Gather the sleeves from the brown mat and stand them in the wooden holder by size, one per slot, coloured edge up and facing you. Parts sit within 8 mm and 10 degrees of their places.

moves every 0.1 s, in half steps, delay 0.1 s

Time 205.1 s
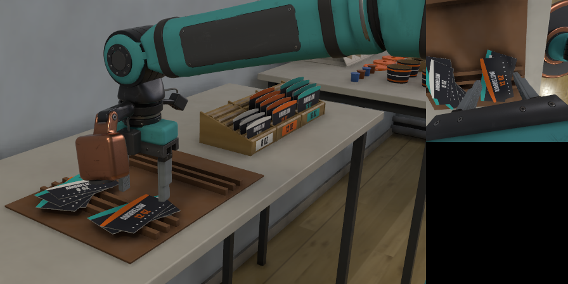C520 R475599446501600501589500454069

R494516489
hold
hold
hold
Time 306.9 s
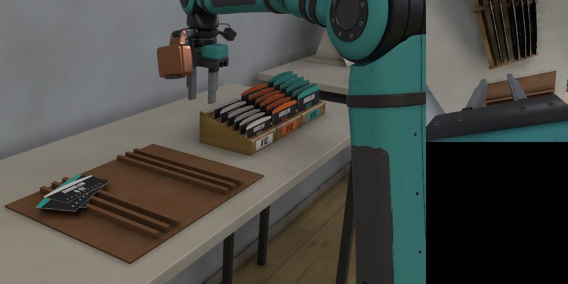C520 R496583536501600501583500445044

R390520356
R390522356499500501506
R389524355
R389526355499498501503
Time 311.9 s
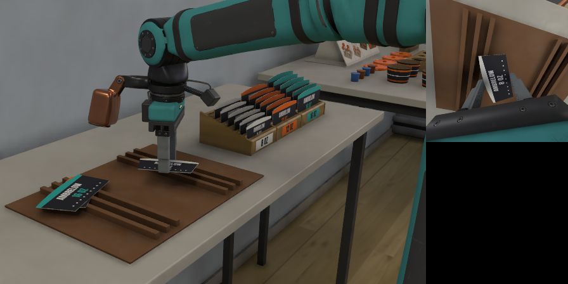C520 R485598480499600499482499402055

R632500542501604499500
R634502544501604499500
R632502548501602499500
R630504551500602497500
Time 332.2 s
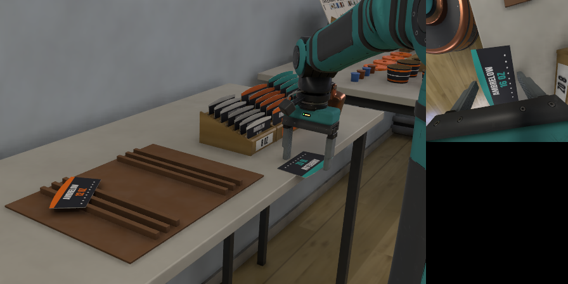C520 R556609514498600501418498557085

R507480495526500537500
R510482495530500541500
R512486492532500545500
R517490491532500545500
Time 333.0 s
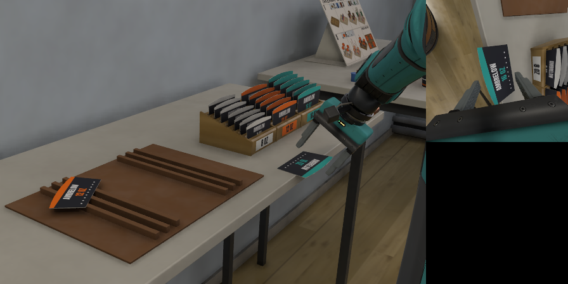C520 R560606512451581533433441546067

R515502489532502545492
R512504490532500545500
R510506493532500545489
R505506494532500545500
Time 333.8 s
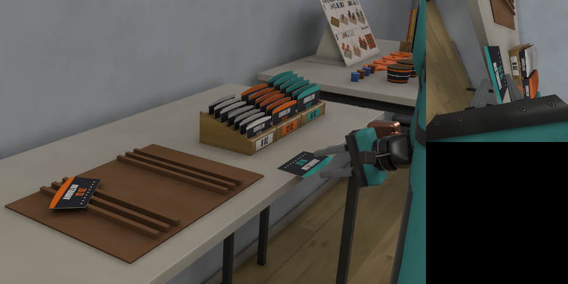C520 R562608511422534553472406519030

R482496511520502532500
R486496506514500521500
R493498502506500511470
hold
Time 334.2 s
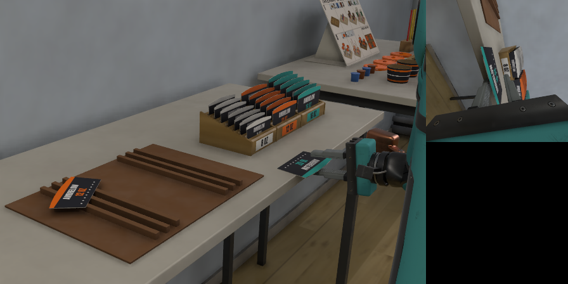C520 R559608513419515556488401508019

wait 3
R501496499
hold
hold
R500486497
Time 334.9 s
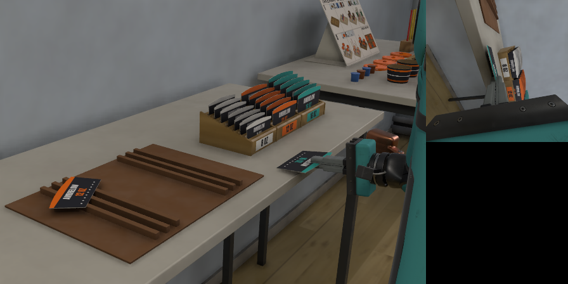C520 R559608513418514556489401508000

R500470500501498496500
R499440518505496483500
R499416540508494464500
R497408560520488443500
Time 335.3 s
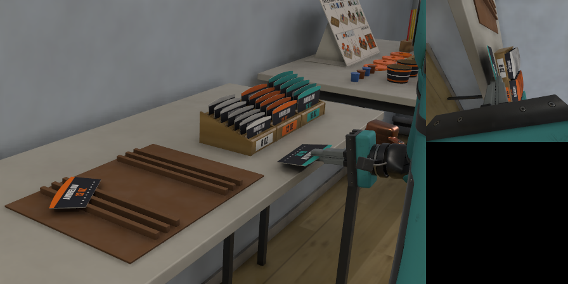C520 R559602514418517555484402507000

R496414572528480425500
R496424578539472416500
R495432582543464415500
R494438584543458417500
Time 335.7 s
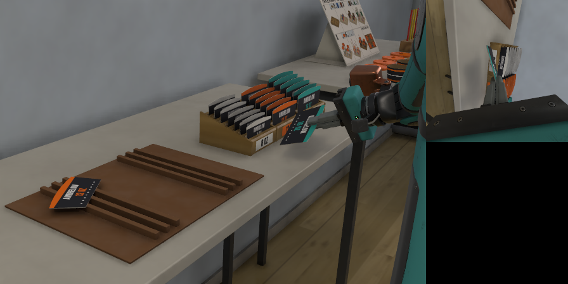C520 R558589527424542550445417487000

R492444588539452419500
R491448592536446422500
R490450597534442425500
R490452600531438428500
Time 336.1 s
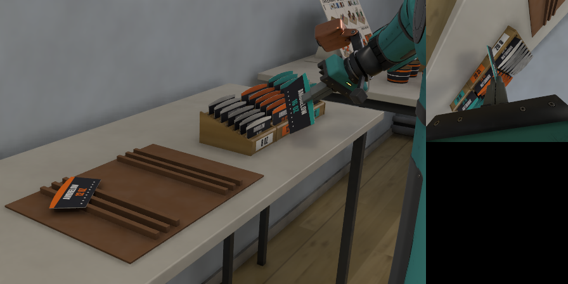C520 R557580542436565542424456452000

R489454601528436431500
R489458601524434435500
R487460602519430438500
R486464601513428441500
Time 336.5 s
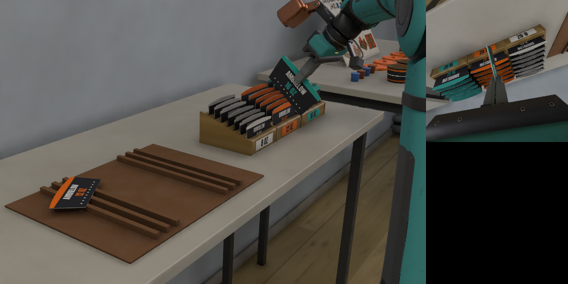C520 R555573559452582532438495421000

R487466600510426444500
R487470597508424447500
R487472594504424452500
R485476590499424453500
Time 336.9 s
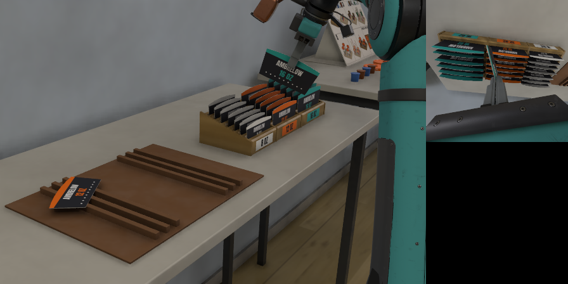C520 R552567578472594519485515402000

R485480587495424458500
R485482581493422461500
R488484581491420465500
R489486577492418471500
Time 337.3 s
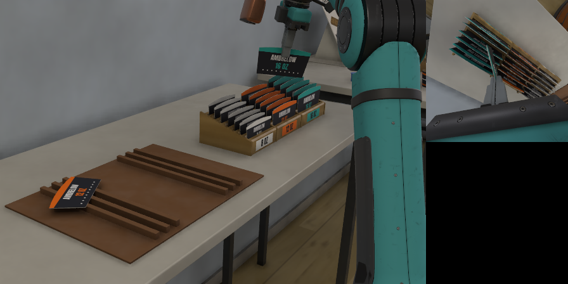C520 R550564593489599507533510406000

R492488577492416476500
R493492575495416485500
R498494574495422490500
R500502559498444496500
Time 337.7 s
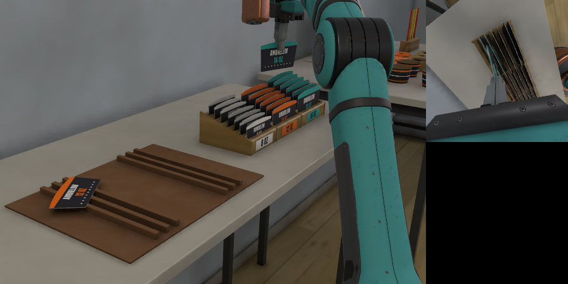C520 R548563604498600501570502428000

R500506541500468497500
R501506520
hold
hold
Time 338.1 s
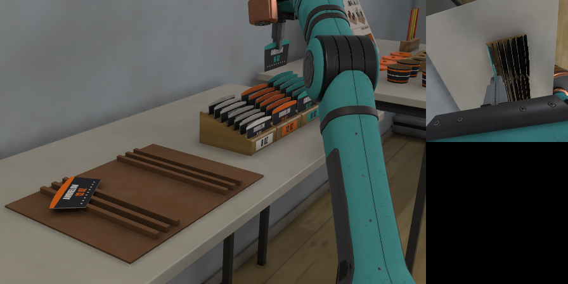C520 R548564611500600500582500443000

hold
R501508496
R501522496
R501542496
R501556499
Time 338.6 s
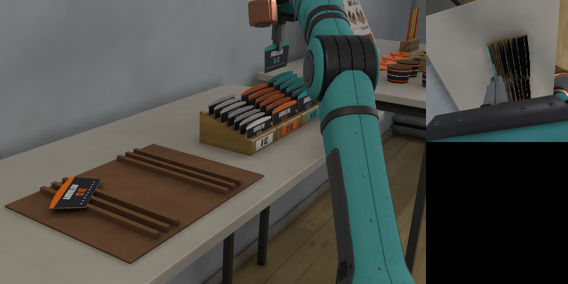C520 R548566611500600500582500443000

R500554497
R500544497
R500534497
R501534496
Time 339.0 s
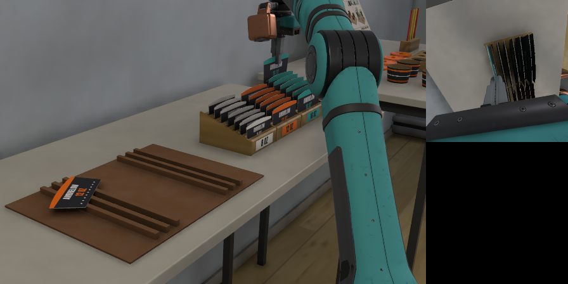C520 R548575612500600500582500443000

R501536499
R501536496
R500528497
R500518497
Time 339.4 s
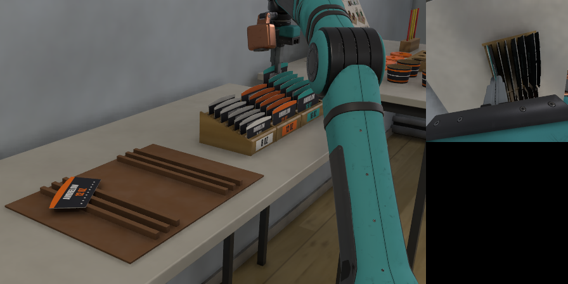C520 R548582611500600500582500443000

R501508499
R501502499500500500510
hold
hold
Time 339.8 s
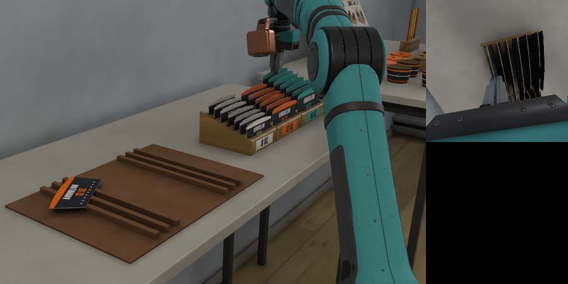C520 R548584612500600500582500443010

hold
hold
hold
R501484496
R498470493
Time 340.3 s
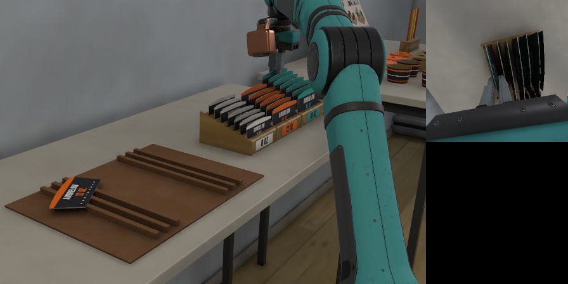C520 R548584612500600500582500443010

R488450478500498500500
R471438457500496500500
R447446424500494500500
R428466396500490500500
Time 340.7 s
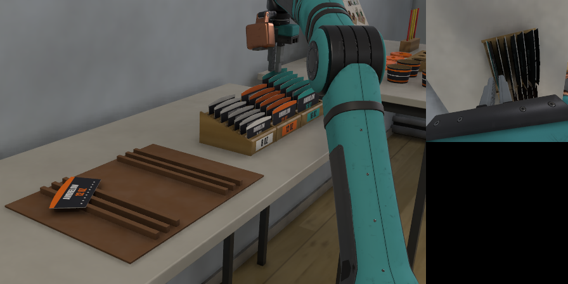C520 R547578609500600500583500444010

R412488374500486500500
R406498365500482500503
R404504363500482500500
R403506360500482500508
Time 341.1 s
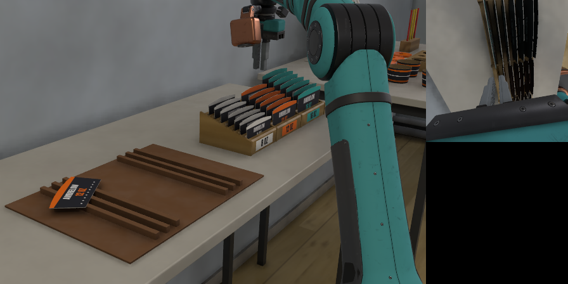C520 R533575591500600500586500450013

R403508360499484501500
R402510358499484501509
R402512358499484501500
R400514357499484501509
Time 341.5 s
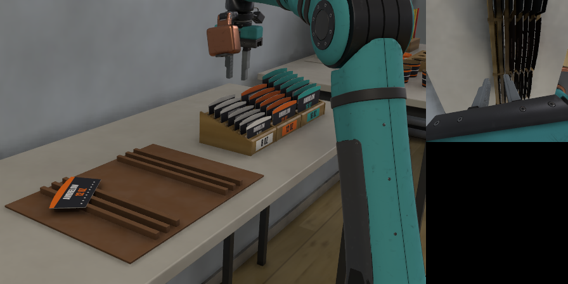C520 R517577568500600500591500459030

R400514357499486501500
R400514357499486501508
R400516357499486501500
R400516357499484501508
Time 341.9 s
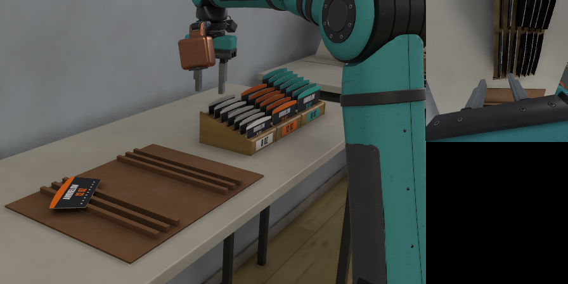C520 R500580545500600500594500466047

R399518359499484501500
R399520359500484500508
R399522359499486501500
R401522360499486501505
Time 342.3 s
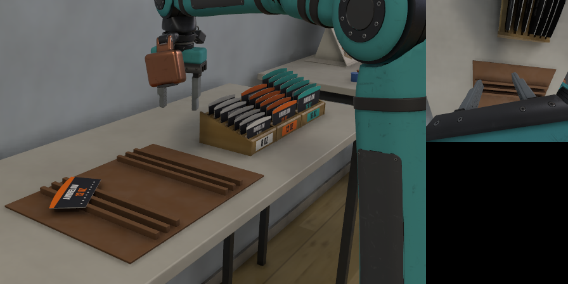C520 R481584518501600500597499476063

R401524360499484501500
R402526358499484501500
R401530360499482501500
R402532361499482501500
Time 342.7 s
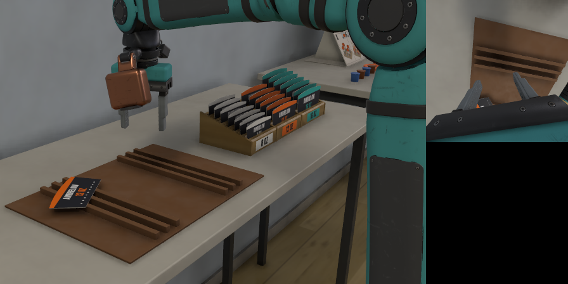C520 R467588498501600500599499484068

R404536363499482501500
R407542368499484501503
R420546389499488501500
R438548413499492501500
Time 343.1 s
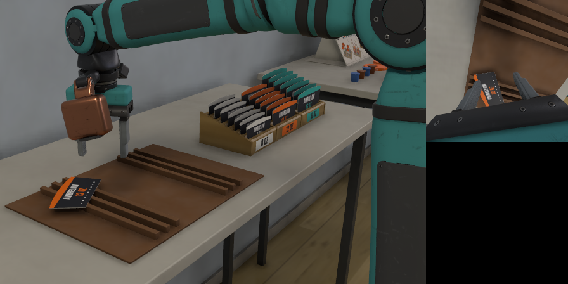C520 R451594475501600501600499493071

R461542448
R480532474
hold
hold
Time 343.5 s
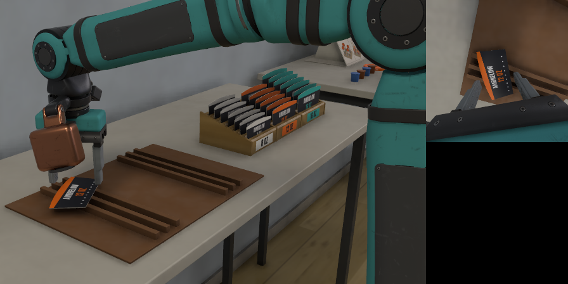C520 R443602464501600501600499497071

hold
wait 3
R501498501
hold
hold
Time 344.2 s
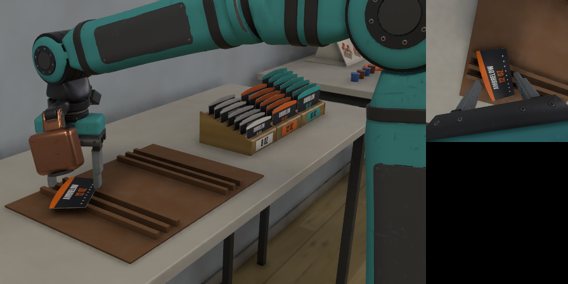C520 R442603464500600500600500497071

hold
R503508500
R503516500
R501520501
R500514500
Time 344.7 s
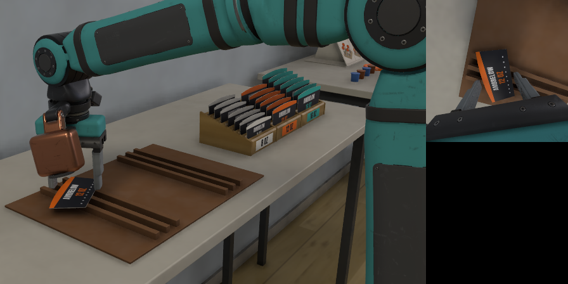C520 R443604464500600500600500497071

hold
hold
hold
R501498499500500500492
hold
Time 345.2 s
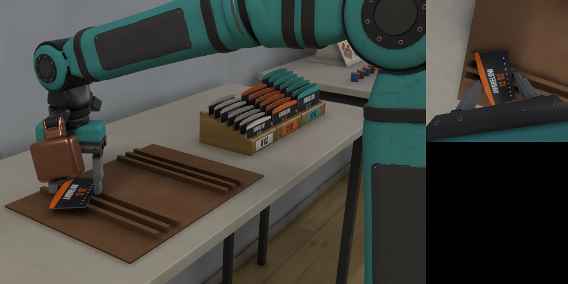C520 R442606465500600500600500497071

hold
R501498499500500500492
hold
hold
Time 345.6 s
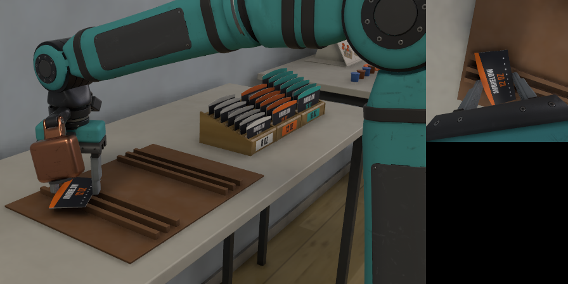C520 R442606465500600500600500497065

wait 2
R503492500
R506484500
R526472507500506500500
R549466515500516500500
R578468525500544500500
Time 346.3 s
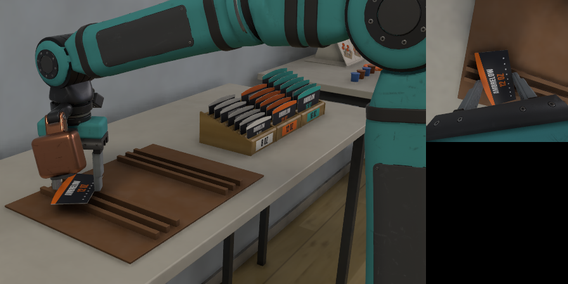C520 R444603465500600500600500495065

R592476530500570500500
R598484533500592500500
R595488530500600500500
R593490529501602499500
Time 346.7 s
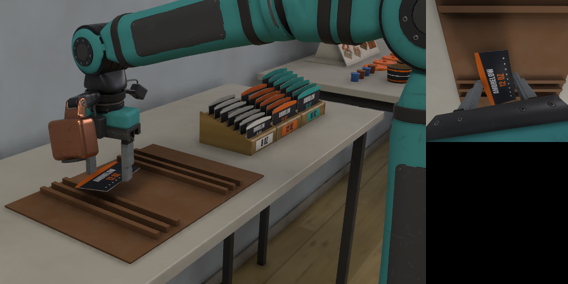C520 R461599471500600499587500450065

R595492530501602499500
R598492533501602499500
R600494532503602500500
R605496534503602500500
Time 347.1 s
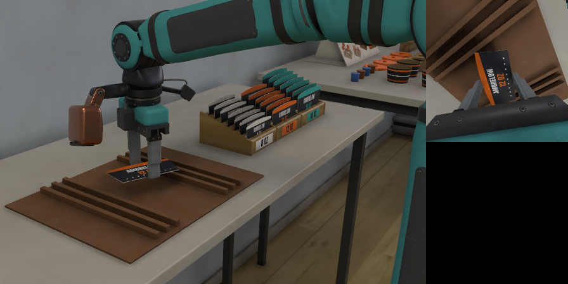C520 R477599476500600499544500410065

R608496534501602499500
R609498535500602500500
R611498536500602500500
R612500538501602499500
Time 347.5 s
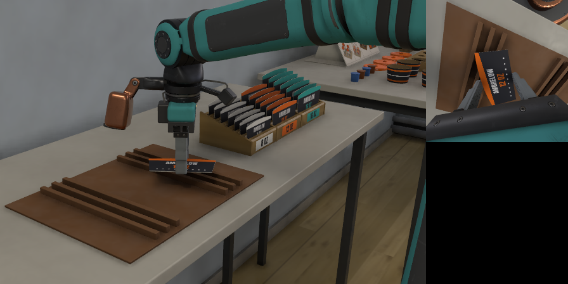C520 R492598481499600499493499400065

R612500540501600499500
R611500542501600499500
R609502543501602499500
R608504545501602499500
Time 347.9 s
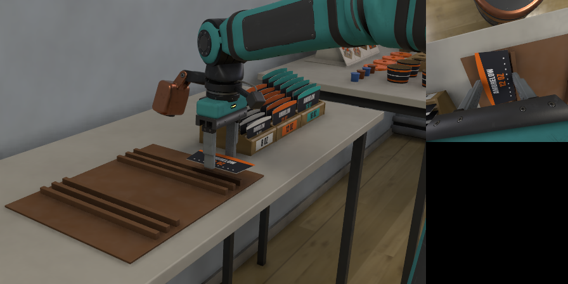C520 R510599488499600499438499421065

R607504546501602499500
R603504548501602499500
R597506548500602497500
R591508548500602497500
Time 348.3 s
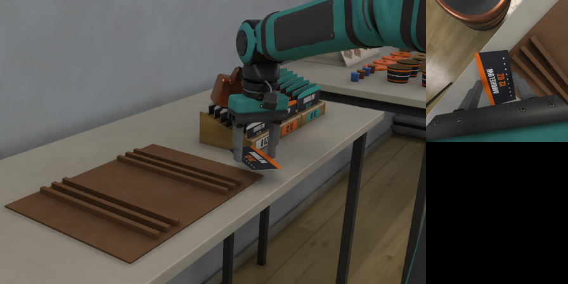C520 R528600496499600500405499470065

R588508549500602497500
R591510551500600497500
R593514555500596497500
R590520556500576497500
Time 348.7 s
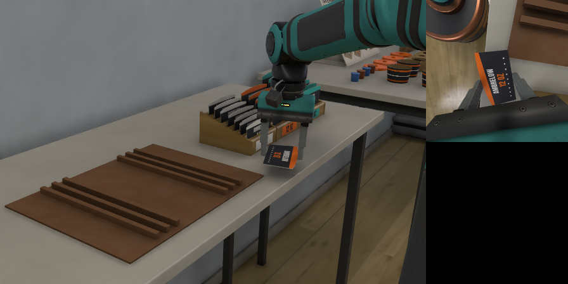C520 R543602505499600499404499528065

R582526553501554499500
R560530541503528497500
R538530527
R519526512
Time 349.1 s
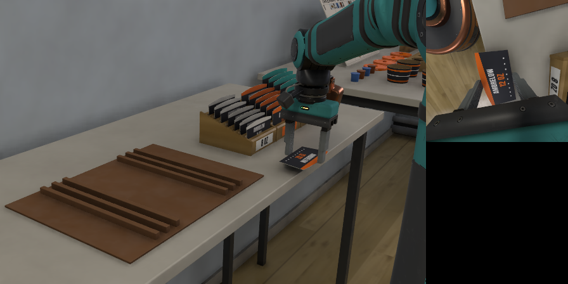C520 R555606513499600500417500556065

R507518504
R503508500500500500500
R500502497500500500510
hold
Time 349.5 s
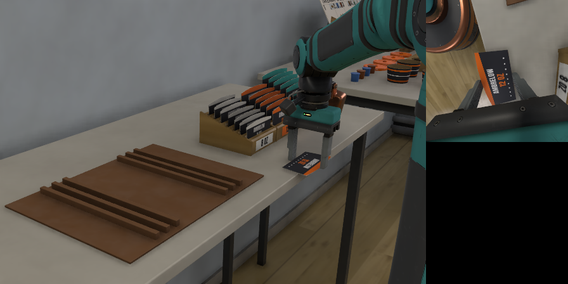C520 R557610514500600500417500557068

hold
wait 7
R501492496506500508500
R503488497512500516500
R506482497520500529500
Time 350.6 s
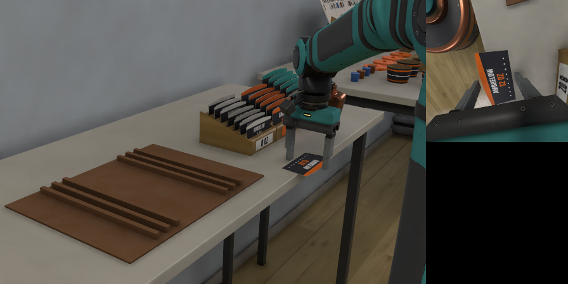C520 R557610514499600501417499556075

R506482497526500537500
R508484497529500543500
R511488494532500545500
R515492492532500545500
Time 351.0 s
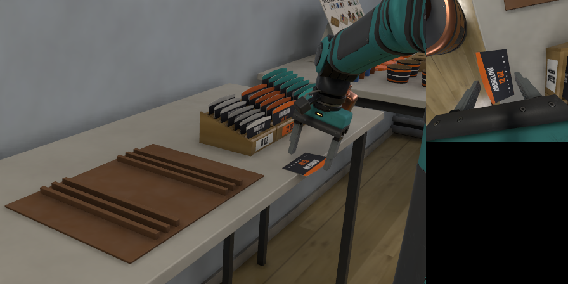C520 R557607514481597513420477555075

R517494491532500545493
R516496488532502545500
R515498489532502545493
R514500488532500545500
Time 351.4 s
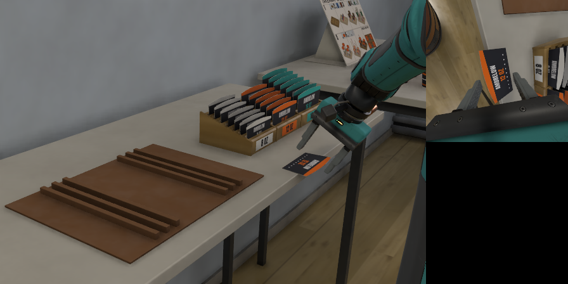C520 R560607513456585529430448548068

R512502490532500545493
R511502491532500545500
R508504494532502545491
R506504497532500545500
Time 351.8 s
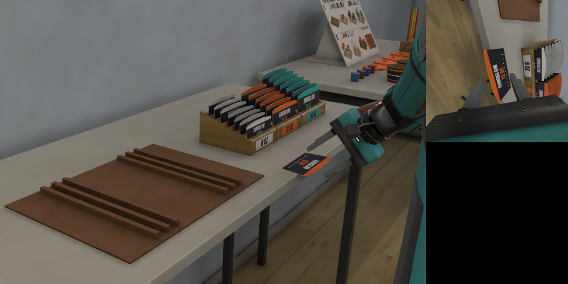C520 R562607511437565543447424536054

R501504499532500545491
R494502503532500545500
R489498506530500544494
R486496509526500540500
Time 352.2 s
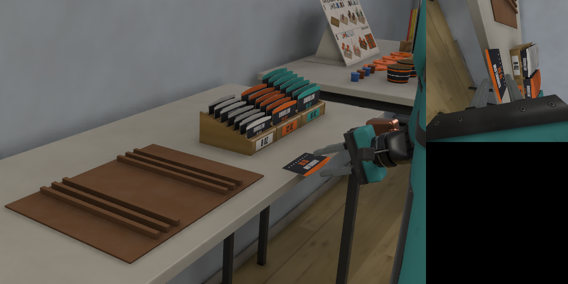C520 R562608511422534553472406519030

R486496509520500532500
R489496506512500519500
R493498502507500510470
R499498499
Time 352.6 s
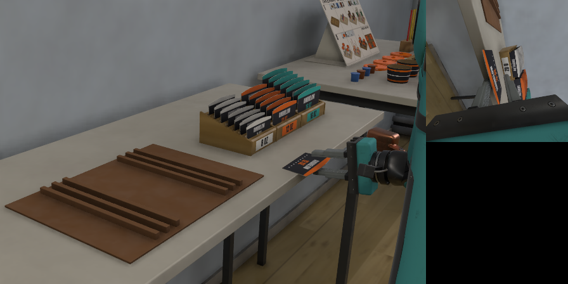C520 R559608513418515556488401508020

hold
hold
hold
hold
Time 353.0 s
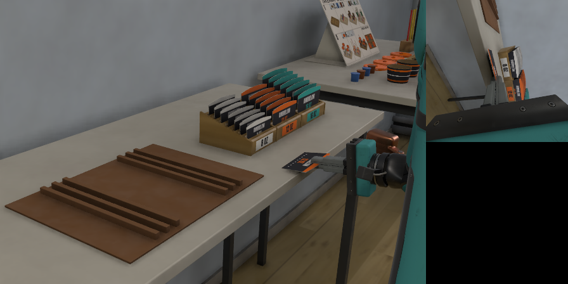C520 R559608513418514556489401507000

R500484497
R499470501500500497500
R493442513505498480500
R489422530511494458500
R482414543521486435500
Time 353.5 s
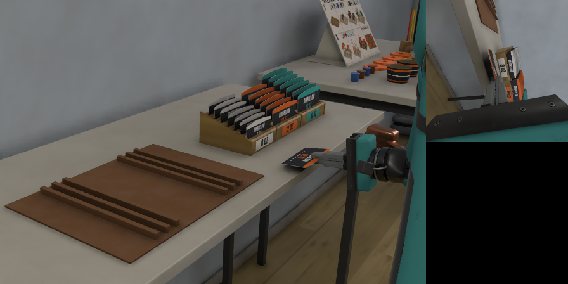C520 R559604514418516556486401507000

R478420550532478421500
R477432555539468416500
R478440556543462415500
R476444559542456416500
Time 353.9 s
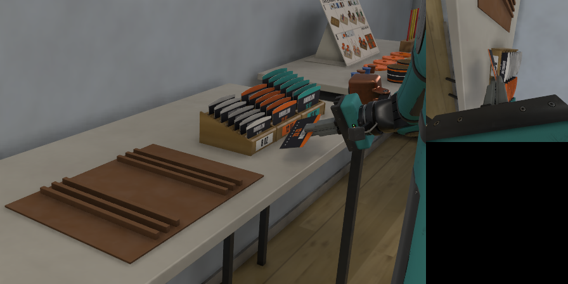C520 R555590523425543550444419485000

R473446562539450419500
R470448565536446422500
R470450568534440425500
R469452569531436428500
